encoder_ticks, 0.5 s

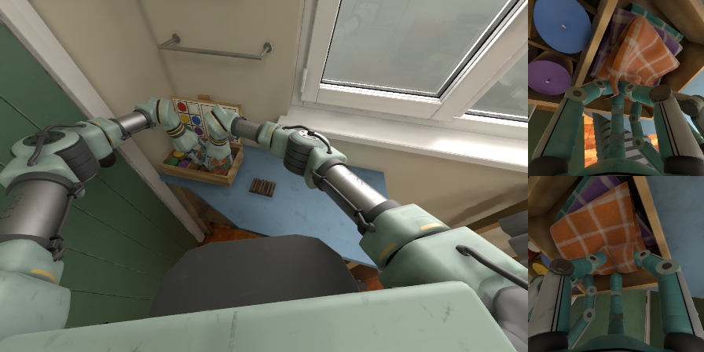R joints 75 -8 -81 49 -134 85 22, 609 136 76, 17 23 -96, -97 -16 -21, 30, tips 0 -23 147, 20 11 147, -20 12 147. L joints 83 28 -98 55 -98 83 -50, 633 203 77, 0 -27 -96, 65 -73 21, 3, tips 0 10 145, 8 -4 145, -9 -2 145. Torso joints 370. Base. Head -6 52. Camera 103 -5 618, 61 -6 -79, -10 -100 0
2898,1955,1125,2607,519,3014,2293,30,0,-23,147,20,11,147,-20,12,147,2993,2370,934,2677,933,2996,1475,3,0,10,145,8,-4,145,-9,-2,145,370,0,0,2048,1983,2636

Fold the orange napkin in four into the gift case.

2896,1998,1142,2692,488,3053,2313,33,0,-24,147,21,12,147,-20,12,147,2993,2370,934,2679,933,2996,1475,0,0,8,144,4,-2,142,-4,-2,143,370,0,0,2048,1983,2636
